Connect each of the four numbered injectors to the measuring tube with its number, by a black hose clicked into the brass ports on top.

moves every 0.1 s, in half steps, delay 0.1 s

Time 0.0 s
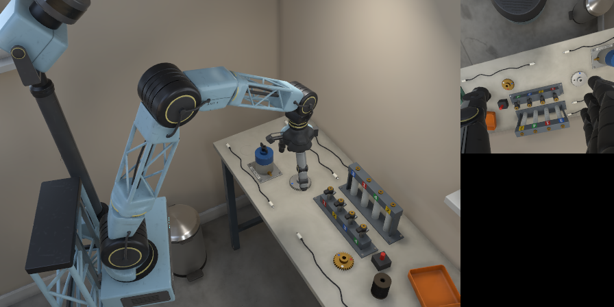C545 R534788522501600500483500599152t500408676i530590678m500590678r470590678e453665459

hold
B501500502
B503500508
B506500517
B509500527
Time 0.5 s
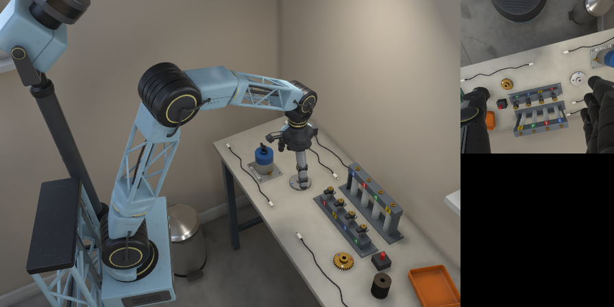C545 R533788524501600500482500598152t500408676i530590678m500590678r470590678e453665460

R500500503 B511500536
B514501544
R499500501 B517501551
R499500501 B520501557
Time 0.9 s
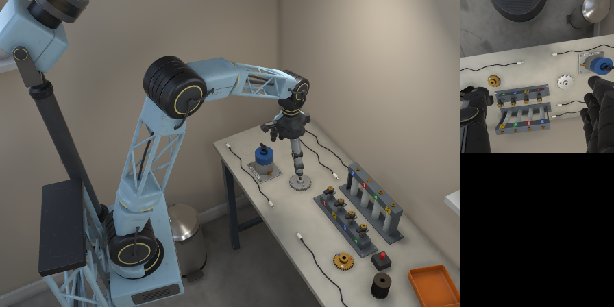C545 R528788541500600500471500596152t500408676i530590678m500590678r470590678e455665467

B521501563
B523502570
B524502575
R497500503 B526502577
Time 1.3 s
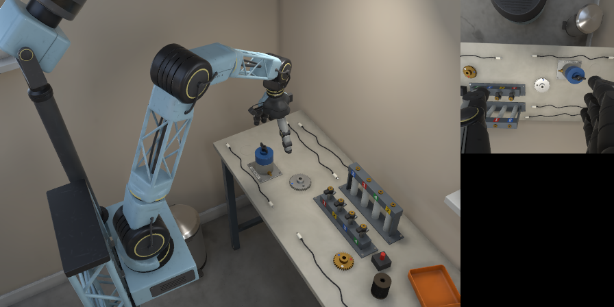C545 R515788567500600500454500589152t500408676i530590678m500590678r470590678e458665480

B527502578
B528502581
B527502582
B527502582
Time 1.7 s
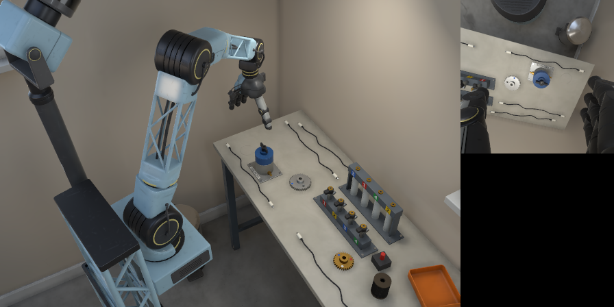C545 R494788596500600500435500576152t500408676i530590678m500590678r470590678e457665498

B527502580
B526502578
B525502574
B523502570
